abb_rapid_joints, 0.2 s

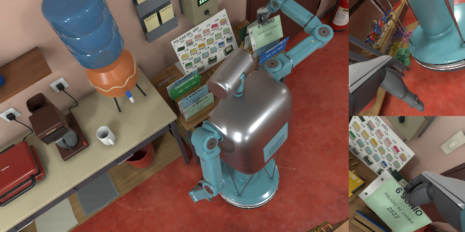R joints 96 107 -70 106 90 -77 12, 367 -565 1019, -15 4 -99, 97 -20 -15, 0, tips 18 54 118, 22 66 128, 4 65 128. L joints -16 14 8 51 83 -39 -128, 104 322 406, -8 12 -99, -57 81 14, 96, tips 15 12 123, 21 -106 124, 4 -106 125. Torso joints 243. Base. Camera -331 557 2327, 44 -23 -87, -69 -70 -17
T_ROB_R: MoveAbsJ [95.7,107.2,-69.8,106.1,90.4,-76.9,11.8], vmax, fine, tool0;
T_ROB_R: g_MoveTo 0.0;
T_ROB_R: Set_thumb [18.4,53.6,117.9];
T_ROB_R: Set_index [21.8,66.4,127.7];
T_ROB_R: Set_middle [4.2,64.8,128.3];
T_ROB_L: MoveAbsJ [-16.2,13.9,8.5,51.2,83.1,-39.4,-128.3], vmax, fine, tool0;
T_ROB_L: g_MoveTo 96.0;
T_ROB_L: Set_thumb [15.2,12.0,123.1];
T_ROB_L: Set_index [21.2,-105.6,124.2];
T_ROB_L: Set_middle [4.1,-106.2,125.3];
Set_torso [242.8];
Set_base [0.0,0.0,0.0];

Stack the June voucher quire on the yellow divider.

T_ROB_R: MoveAbsJ [93.6,96.6,-64.6,101.2,89.0,-89.8,16.4], vmax, fine, tool0;
T_ROB_R: Set_thumb [20.1,65.5,110.9];
T_ROB_R: Set_index [20.7,56.7,125.2];
T_ROB_R: Set_middle [4.3,59.8,126.7];
T_ROB_L: Set_thumb [15.1,11.9,123.1];
Set_base [-0.1,0.0,0.0];
